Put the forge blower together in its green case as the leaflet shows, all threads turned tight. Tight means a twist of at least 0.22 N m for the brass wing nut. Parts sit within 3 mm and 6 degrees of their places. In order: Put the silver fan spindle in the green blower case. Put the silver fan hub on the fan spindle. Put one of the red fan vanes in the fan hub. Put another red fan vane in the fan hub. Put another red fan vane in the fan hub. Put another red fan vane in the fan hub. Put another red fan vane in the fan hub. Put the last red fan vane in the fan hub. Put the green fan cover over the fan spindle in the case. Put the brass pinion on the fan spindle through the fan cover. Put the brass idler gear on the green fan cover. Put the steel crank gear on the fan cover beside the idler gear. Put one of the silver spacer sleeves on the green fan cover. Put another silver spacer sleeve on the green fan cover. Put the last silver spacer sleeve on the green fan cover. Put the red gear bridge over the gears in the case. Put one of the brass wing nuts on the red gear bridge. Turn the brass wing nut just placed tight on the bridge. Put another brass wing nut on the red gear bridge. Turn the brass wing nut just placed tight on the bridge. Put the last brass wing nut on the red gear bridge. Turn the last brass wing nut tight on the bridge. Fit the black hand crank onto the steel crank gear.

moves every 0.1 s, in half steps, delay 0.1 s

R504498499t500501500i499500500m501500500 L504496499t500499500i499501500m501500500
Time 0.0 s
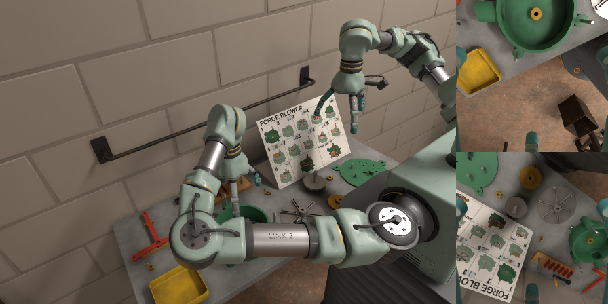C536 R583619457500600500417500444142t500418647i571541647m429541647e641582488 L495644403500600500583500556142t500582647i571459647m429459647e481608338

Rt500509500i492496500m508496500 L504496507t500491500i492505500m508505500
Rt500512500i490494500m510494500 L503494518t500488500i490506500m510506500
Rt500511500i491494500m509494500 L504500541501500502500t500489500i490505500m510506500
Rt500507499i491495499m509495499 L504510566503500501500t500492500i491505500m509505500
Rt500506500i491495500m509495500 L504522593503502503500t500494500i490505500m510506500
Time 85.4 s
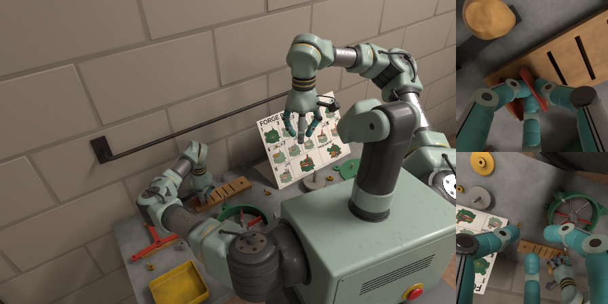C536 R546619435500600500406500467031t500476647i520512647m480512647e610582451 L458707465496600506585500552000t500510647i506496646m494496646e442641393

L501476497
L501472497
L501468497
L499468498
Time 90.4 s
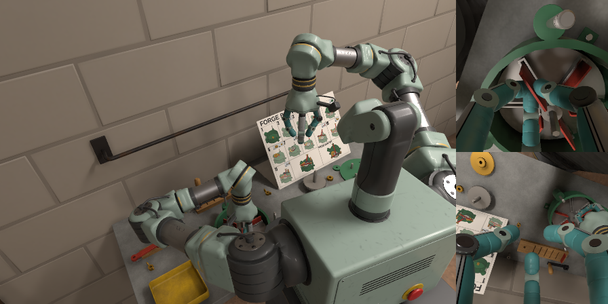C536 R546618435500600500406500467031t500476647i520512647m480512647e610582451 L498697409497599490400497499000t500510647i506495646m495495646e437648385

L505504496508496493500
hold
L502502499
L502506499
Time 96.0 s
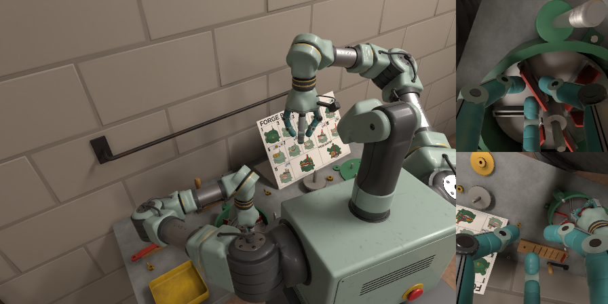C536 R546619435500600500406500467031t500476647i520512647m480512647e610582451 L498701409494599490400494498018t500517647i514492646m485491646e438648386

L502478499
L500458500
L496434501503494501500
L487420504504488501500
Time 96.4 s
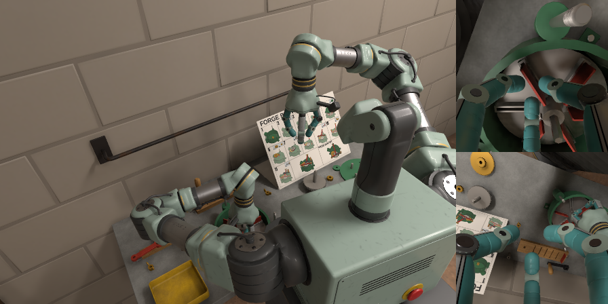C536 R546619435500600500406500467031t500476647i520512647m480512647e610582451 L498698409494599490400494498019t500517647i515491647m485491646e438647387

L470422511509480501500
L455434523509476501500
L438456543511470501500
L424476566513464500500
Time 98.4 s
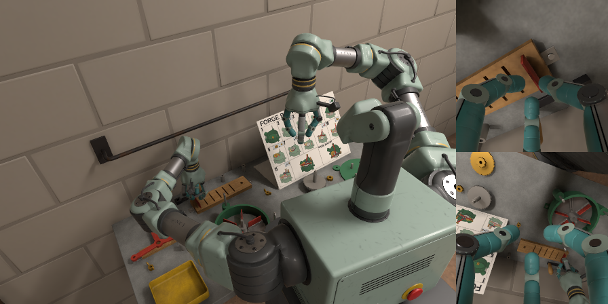C536 R546618435500600500406500467031t500476647i520512647m480512647e610582451 L453700462496600506415499448019t500517647i515491647m485491646e439642390

hold
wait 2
L501512497t500504500i503498500m497498500
L501526496502500499500
L501536496
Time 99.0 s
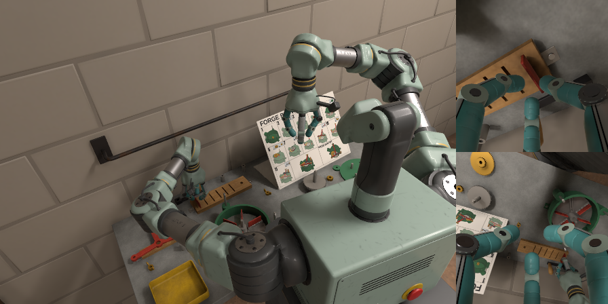C536 R546618435500600500406500467031t500476647i520512647m480512647e610582451 L453701462496600506415499448022t500519647i516491647m484490646e439642389

L501538496
L501526497
hold
hold
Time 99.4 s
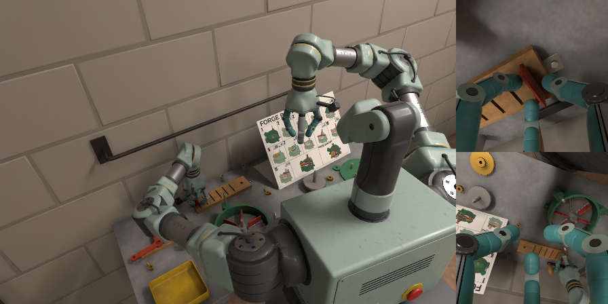C536 R546619435500600500406500467031t500476647i520512647m480512647e610582451 L453706462496600507415500448026t500521647i518490647m482489646e440646389

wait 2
Lt500495500i495503500m504503500
hold
Lt500494500i495503500m504503500
Lt500495500i495503500m504502500
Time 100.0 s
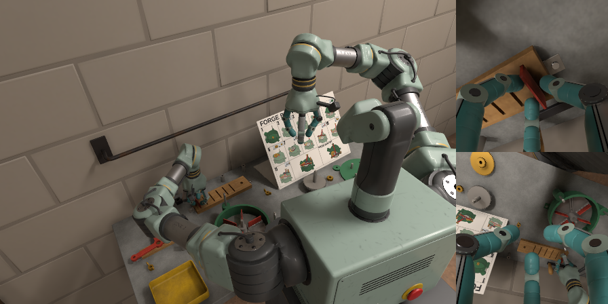C536 R546618435500600500406500467031t500476647i520512647m480512647e610582451 L453707462496600507415500448019t500518647i515491647m484491647e440646389

Lt500495500i495503500m504502500
Lt500495500i495503500m504502500
Lt500495500i494503499m505503500
Lt500499500i499501499m505503500
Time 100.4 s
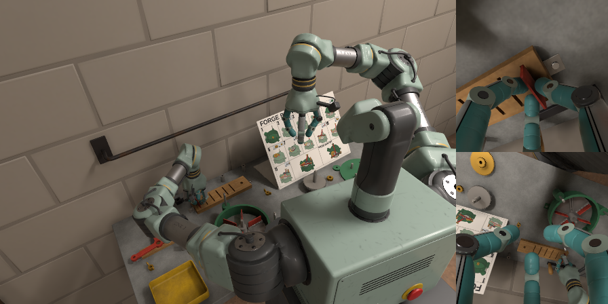C536 R546618435500600500406500467031t500476647i520512647m480512647e610582451 L453707462496600507415500448009t500512647i510494648m488493647e440646389

Lt500500499m505503500
Lm506504499
Lt500493497i494504497m504503497
Lt500487495i487508493m509506493
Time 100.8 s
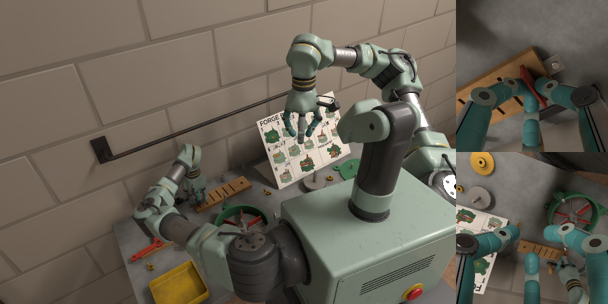C536 R546619435500600500406500467031t500476647i520512647m480512647e610582451 L453707462496600507415500448005t500513647i509494647m493495648e440646389

Lt500483492i482511489m514510489
Lt500484491i484511489m516511488
L501494497
L501488497t500485492
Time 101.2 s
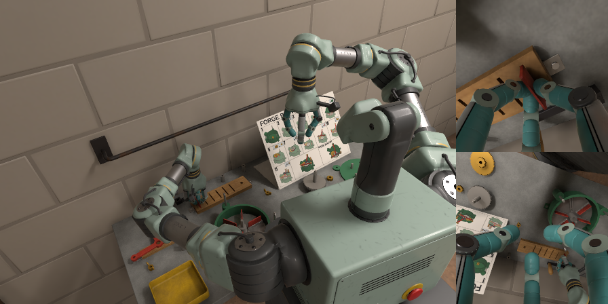C536 R546618435500600500406500467031t500476647i520512647m480512647e610582451 L453707461496600507415500448001t500510647i505495646m494495646e440646389

L502480499i486512489
L502474499
L502470499
L503468497
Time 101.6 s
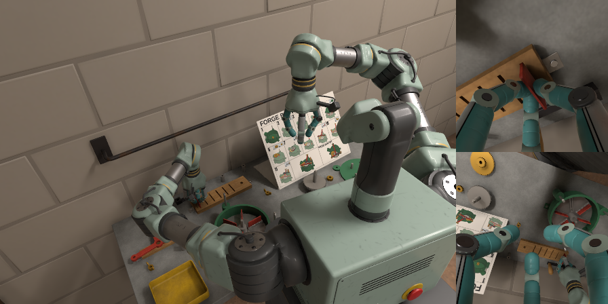C536 R546618435500600500406500467031t500476647i520512647m480512647e610582451 L453705462496600507415500448000t500510647i505495646m494495646e439645389

L501470497
Lm515512489
hold
hold
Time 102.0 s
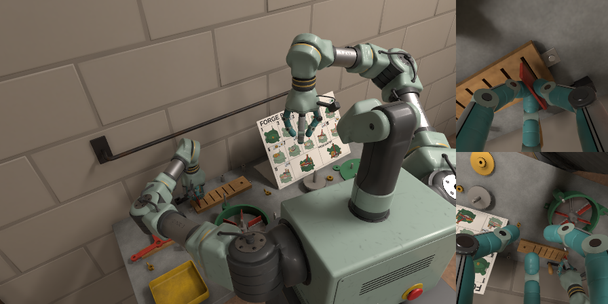C536 R546618435500600500406500467031t500476647i520512647m480512647e610582451 L453701461496600507415500448000t500510647i505495646m494495646e439643389

hold
L510478491
L521458479
L543438455
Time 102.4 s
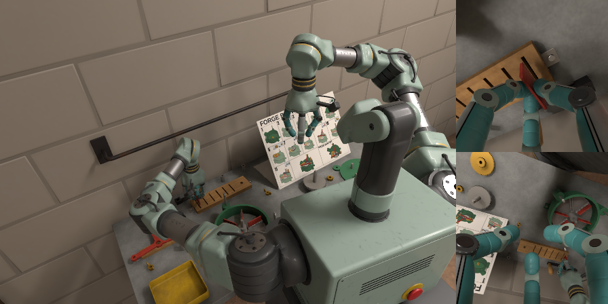C536 R546619435500600500406500467031t500476647i520512647m480512647e610582451 L453699461496600507415500448000t500510647i505495646m494495646e438643389

L564430430i487512490m514512489
L583428409
L593430395497502499500
L592438398497508499500
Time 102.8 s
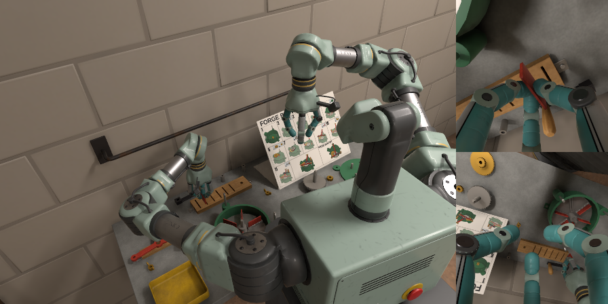C536 R546618435500600500406500467031t500476647i520512647m480512647e610582451 L463689451496600507415500448000t500510647i505495646m494495646e434639385

L582450407497520499500
L568460424496538499500
L558468438496554499500
L550472446494566502500
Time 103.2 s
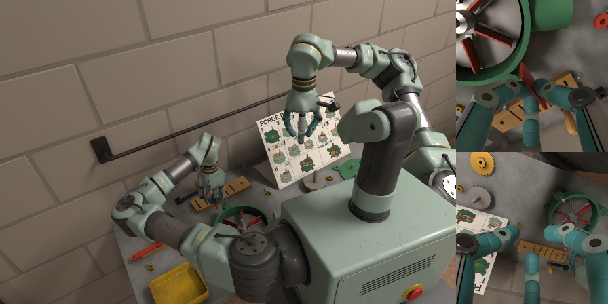C536 R546618435500600500406500467031t500476647i520512647m480512647e610582451 L475682437497600507409500459000t500510647i505495646m494495646e431635381

L548476452496574501500t500484491i488513490m514513488
L544478455496576501500
L543480457496578499500
L540482460496578501500
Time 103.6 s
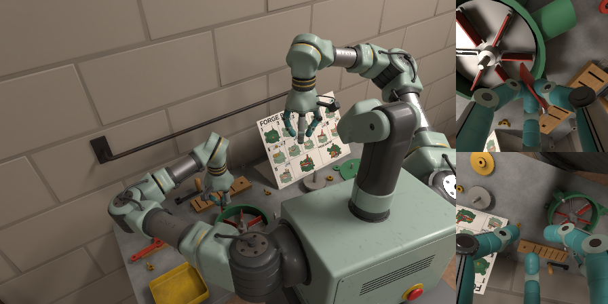C536 R546619435500600500406500467031t500476647i520512647m480512647e610582451 L482678429498600506400498497000t500510647i506496646m494496646e430631381

L540484460496578501500
L541484462498578501500
L541486462497578499500
L541488464497578499500
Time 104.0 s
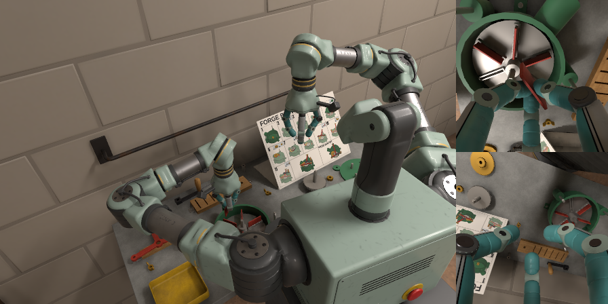C536 R546619435500600500406500467031t500476647i520512647m480512647e610582451 L488676423500600504408498538000t500510647i506496646m494496646e431628382

L542490466497578499500m513513489
L542492468499578498500
L543496470499576498500
L544502472499576498500
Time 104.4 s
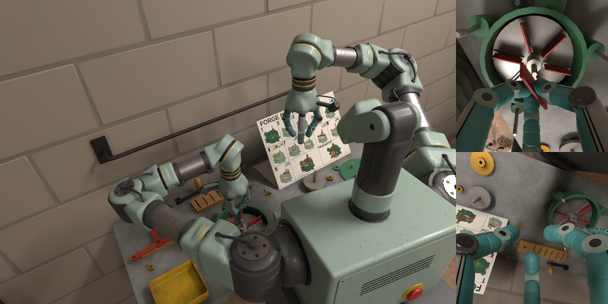C536 R546619435500600500406500467031t500476647i520512647m480512647e610582451 L494675418502600503432499573000t500510647i506496646m494496646e432625384

L545510477501578497500
L543520484501578497500
L541530491501578497500
L537538497502578499500
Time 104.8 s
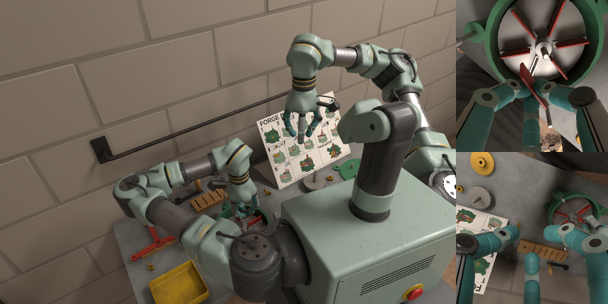C536 R546618435500600500406500467031t500476647i520512647m480512647e610582451 L501677415504600502468499595000t500510647i506496646m494496646e434624387

L533546498504578499500i489513491
L527550498503576497500
L522556497503576497500
L516556499503572497500
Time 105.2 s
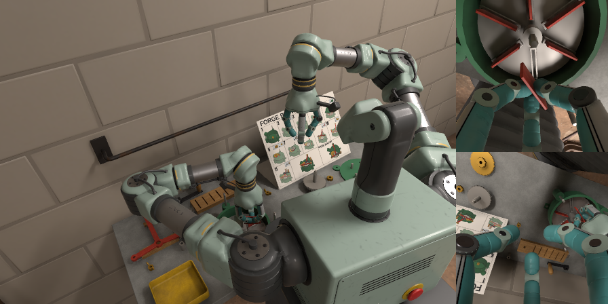C536 R546619435500600500406500467031t500476647i520512647m480512647e610582451 L506684415506600501510498600000t500510647i506496646m494496646e437626390

L512556498503566497500
L508552498503552497500m512513490
L506544498504536499500
L502528499502520499500
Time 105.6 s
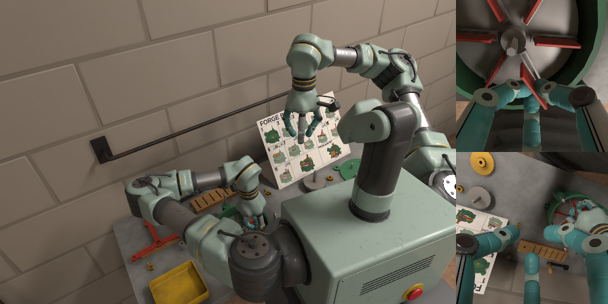C536 R546619435500600500406500467031t500476647i520512647m480512647e610582451 L508693414508600500543497590000t500510647i506496646m494496646e438630391

L501514497
hold
hold
hold
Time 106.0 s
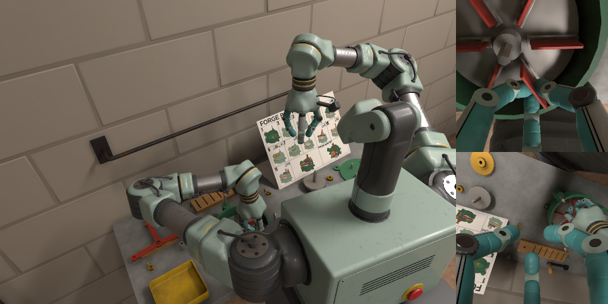C536 R546618435500600500406500467031t500476647i520512647m480512647e610582451 L508696414508600500548496588000t500510647i506496646m494496646e438632391

L501500497503500501500
L499504498
L499508498
L501510497
L501510497t500483490i490513491m511513490
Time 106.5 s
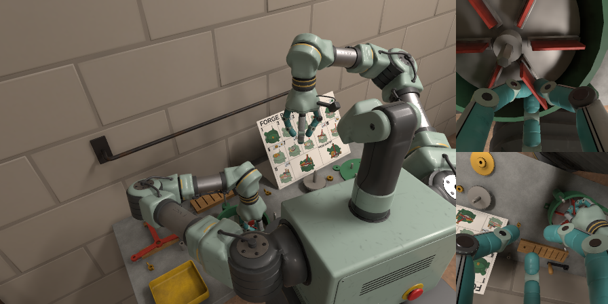C536 R546618435500600500406500467031t500476647i520512647m480512647e610582451 L508697414507600501548496587000t500510647i506496646m494496646e438632391

L501510497
L501508497
L501508497
hold
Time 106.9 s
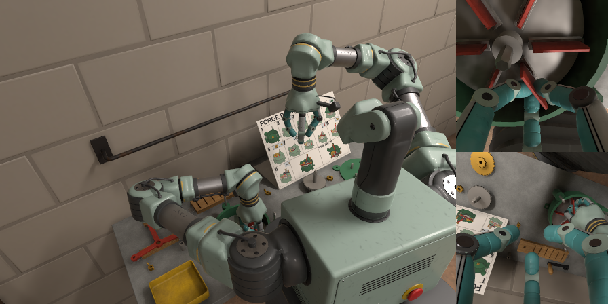C536 R546619435500600500406500467031t500476647i520512647m480512647e610582451 L508699414507600501548496587000t500510647i506496646m494496646e438633391

hold
hold
hold
L502502499500496500500i491514492m511513491
L502508499497496499500
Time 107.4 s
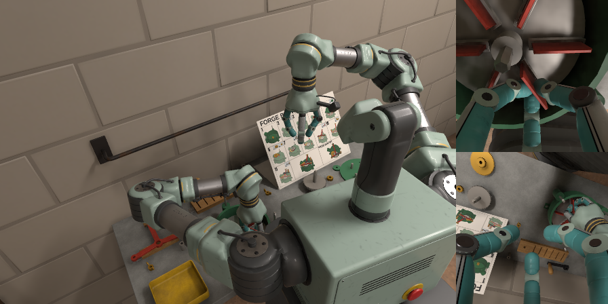C536 R546619435500600500406500467031t500476647i520512647m480512647e610582451 L508700414507600501548495587000t500510647i506496646m494496646e438634391

hold
hold
Lt500484491i484510488m516510488
hold
hold
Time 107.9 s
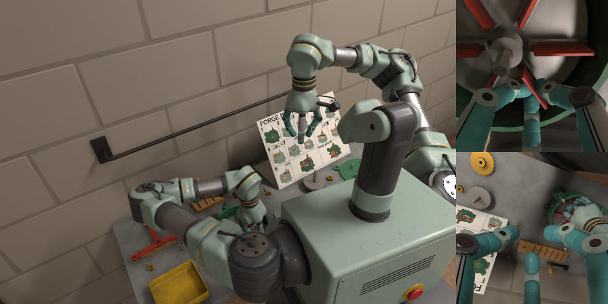C536 R546618435500600500406500467031t500476647i520512647m480512647e610582451 L508701414508600500547496588000t500510647i505496646m494496646e438635390

R509500503500502500500t500498500i502501500m498501500 Lt500492496i492506495m508506495
R522504510500504500500 Lt500501500i500501500m500501500
R541518525500508500500 Lt500502500i502500500m499500500
R560534538500512500500 L502494499t500502500i503499500m498499500
R579552551500518500500 L502480499t500503500i503498500m497498500
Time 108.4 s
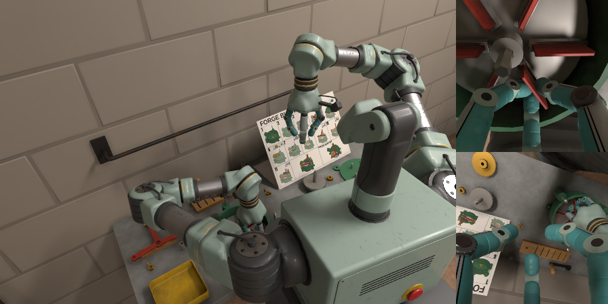C536 R548619436500600500405500468035t500474647i522513647m478513647e613583451 L508701414508600500547496588004t500513647i506495646m493495647e438635390

R594564559500524500500 L500460500500498500500t500506499i507497500m493496499
R601572563500528500500 L495440497501494502500i507497500m493497500
R604576564500530500500 L483428493501488502500t500502499
R602578564502532499500 L457420484499480503500i503499501
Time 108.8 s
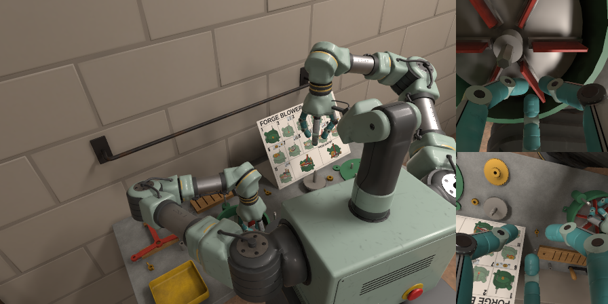C536 R561629445500600500402500479035t500474647i522513647m478513647e628590452 L508697414508600500546496589016t500518647i512492646m487492646e438632391

R602578564502532499500 L430418478497470503500t500499500
R599578563502534499500 L407422471497462505500
R601578563500534500500 L394426468498458507500
R601578563500536500500 L389430466498454507500
